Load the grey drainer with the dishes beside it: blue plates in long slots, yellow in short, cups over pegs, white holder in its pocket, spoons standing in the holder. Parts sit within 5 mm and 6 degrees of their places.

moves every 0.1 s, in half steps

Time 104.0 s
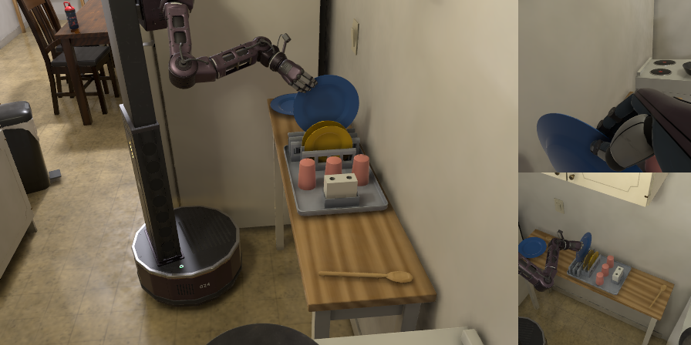C532 R538643606574566511523490403000t513531603i518543605m505541604r490539601l477541592e436624598

R516538499499500517500e529488495
R514540495499500517500
R511540496499500514500
R507540498500500510500
R503540500
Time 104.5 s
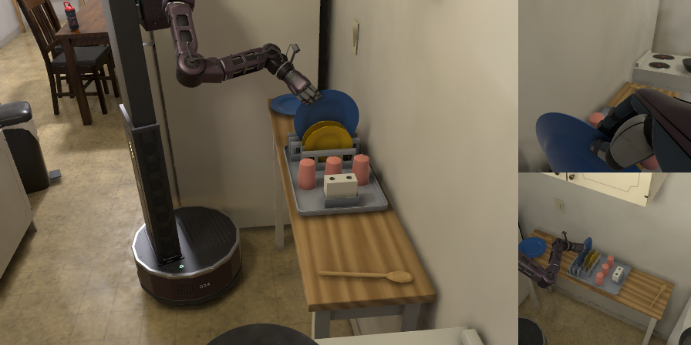C532 R541654605566574511524492403000t513531603i518543605m505541604r490539601l477541592e442624599

R499534502
R498528503
R498524503e499506504
R499520502
R499512502
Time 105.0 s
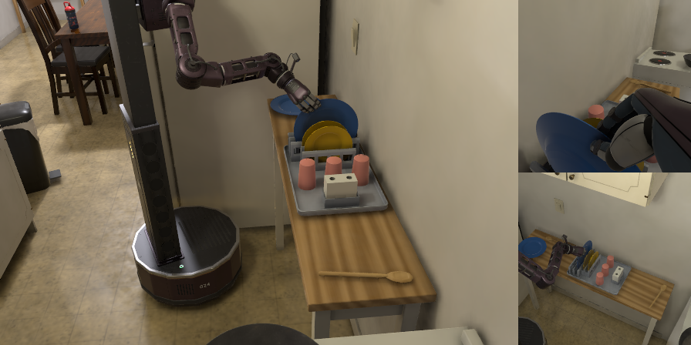C532 R541661605566574511524492403000t513531603i518543605m505541604r490539601l477541592e442626601

R499506502t498516493i499488494m499493496r500499499
R498500506t499506498i500496498m499498499r500499500
R499500512t500499500i499501500m500501500r500501500l500501500
Rt499498500i497503500m501504500r500504500l500504500
Rt499497500i499503500m501504500r500504500
